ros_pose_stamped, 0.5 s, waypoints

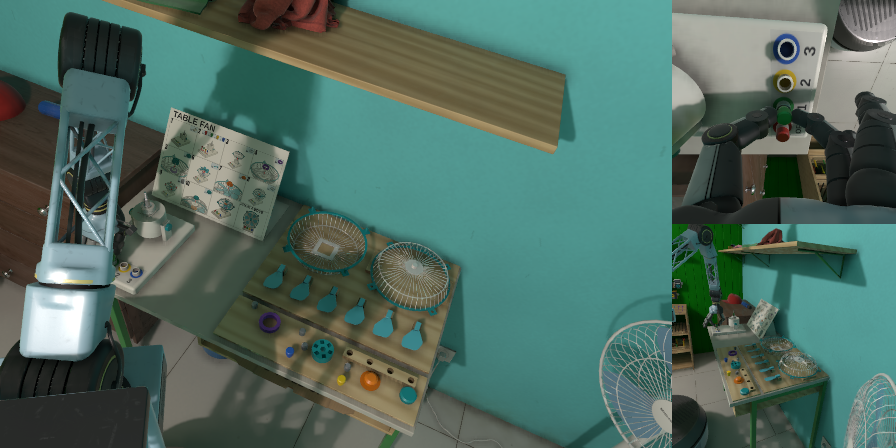R 620 77 67, -3 2 -100, -84 54 4, 15, tips 0 -20 175, 30 100 174, 0 18 177, -30 100 175. Camera -314 -244 1151, 67 -22 -71, -18 -97 14
pose: {position: {x: 0.6200, y: 0.0768, z: 0.0674}, orientation: {x: 0.477, y: -0.879, z: -0.017, w: 0.008}}
gripper: {position: 0.0153}
thumb: {thumb_x: 0.0000, thumb_y: -0.0202, thumb_z: 0.1749}
index: {index_x: 0.0303, index_y: 0.1002, index_z: 0.1745}
middle: {middle_x: 0.0000, middle_y: 0.0184, middle_z: 0.1769}
ring: {ring_x: -0.0303, ring_y: 0.1001, ring_z: 0.1745}

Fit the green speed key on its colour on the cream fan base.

pose: {position: {x: 0.6202, y: 0.0769, z: 0.0566}, orientation: {x: 0.477, y: -0.878, z: -0.017, w: 0.006}}
gripper: {position: 0.0007}
thumb: {thumb_x: 0.0000, thumb_y: -0.0028, thumb_z: 0.1677}
index: {index_x: 0.0303, index_y: 0.0999, index_z: 0.1746}
middle: {middle_x: 0.0000, middle_y: -0.0085, middle_z: 0.1645}
ring: {ring_x: -0.0303, ring_y: 0.0999, ring_z: 0.1747}
